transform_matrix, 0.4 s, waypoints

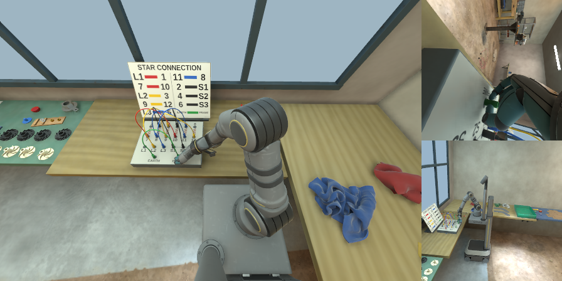R 311 315 48, 39 58 -71, -78 62 8, 6, tips 11 25 90, 15 49 94, 5 38 53. Base. Head 0 57. Camera 9 159 664, 54 0 -84, 0 -100 0
matrix: -0.490 -0.782 0.386 0.311 -0.526 0.618 0.584 0.315 -0.695 0.084 -0.714 0.048; gripper: 0.006; thumb: 0.011 0.025 0.090; index: 0.015 0.049 0.094; middle: 0.005 0.038 0.053
base: 0.000 0.000 0.000
head: -0.002 0.999

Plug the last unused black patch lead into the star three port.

matrix: -0.512 -0.774 0.372 0.302 -0.529 0.625 0.574 0.292 -0.677 0.097 -0.730 0.065; gripper: 0.014; thumb: 0.013 0.021 0.091; index: 0.014 0.059 0.092; middle: 0.005 0.036 0.062
head: -0.003 0.999
